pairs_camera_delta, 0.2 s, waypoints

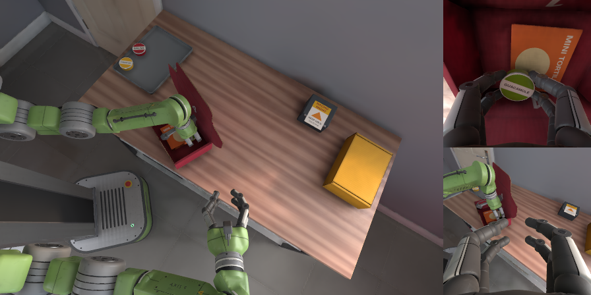R 10 135 620, -4 -68 73, 100 -7 -1, 28, tips 18 -22 146, 18 22 147, -18 22 147, -18 -22 147. L -129 -54 952, 4 23 97, -55 -80 21, 36, tips 19 26 146, 18 -26 146, -18 -28 146, -18 29 146. Base. Camera 947, 7 -31 -95

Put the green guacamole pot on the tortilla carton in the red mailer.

R: position x=+0 y=+0 z=+0 rotation rx=-0.1 ry=+0.0 rz=+0.0 grip=+1 thumb thumb_x=+0 thumb_y=+0 thumb_z=+0 index index_x=+0 index_y=+0 index_z=+0 middle middle_x=+0 middle_y=+0 middle_z=+0 ring ring_x=+0 ring_y=+0 ring_z=+0 | L: position x=-1 y=+0 z=+7 rotation rx=-0.1 ry=+0.5 rz=-0.1 grip=-15 thumb thumb_x=+0 thumb_y=-10 thumb_z=-3 index index_x=+0 index_y=+13 index_z=-4 middle middle_x=+0 middle_y=+12 middle_z=-3 ring ring_x=+0 ring_y=-12 ring_z=-3 | base forward=+0 left=+0 turn_left=+0.0
